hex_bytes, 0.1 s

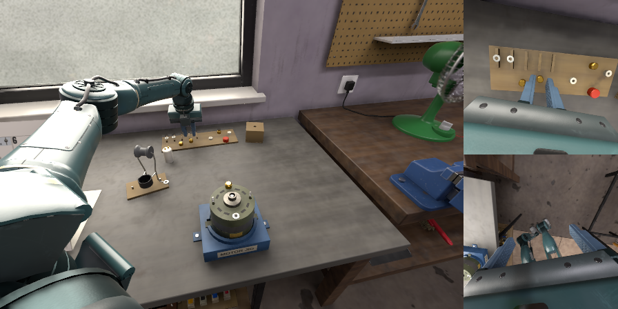R 395 241 37, 0 100 0, 57 0 -82, 110. L -163 423 685, -2 97 24, 100 -1 10, 21. Base. Camera 474, 0 61 79, 100 0 0

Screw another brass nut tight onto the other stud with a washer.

8008008008008008000007EA7FF85A800800800CE8800800800
